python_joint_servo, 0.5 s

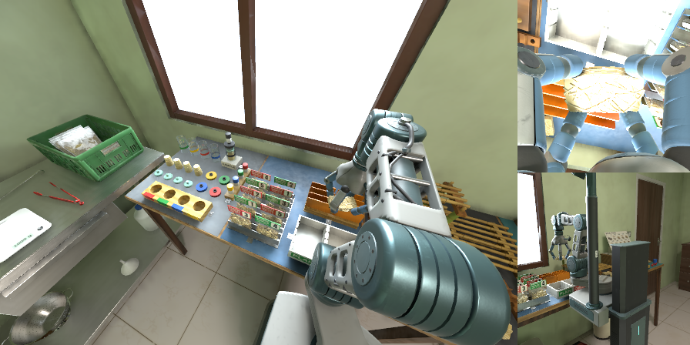R joints -28 24 -24 117 3 87 -62, 421 92 254, -1 0 -100, 44 90 -1, 64, tips 0 -42 158, 42 0 158, 0 41 158, -42 0 158. Torso joints 596. Base. Head 25 45. Camera 15 198 707, 64 30 -71, 42 -91 0
arm.servo_j([-0.495, 0.413, -0.414, 2.049, 0.049, 1.512, -1.085])
arm.gripper.move(0.064)
arm.move_thumb(0.000, -0.042, 0.158)
arm.move_index(0.042, 0.000, 0.158)
arm.move_middle(0.000, 0.041, 0.158)
arm.move_ring(-0.042, 0.000, 0.158)
torso.move(0.596)
base.move(0.000, 0.000, 0.000)
head.move(0.437, 0.784)

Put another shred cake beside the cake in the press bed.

arm.servo_j([-0.493, 0.414, -0.420, 2.049, 0.048, 1.516, -1.087])
arm.gripper.move(0.049)
arm.move_thumb(0.000, -0.039, 0.157)
arm.move_index(0.037, 0.000, 0.157)
arm.move_middle(0.000, 0.037, 0.157)
arm.move_ring(-0.038, 0.000, 0.158)
base.move(-0.095, 0.009, -0.203)
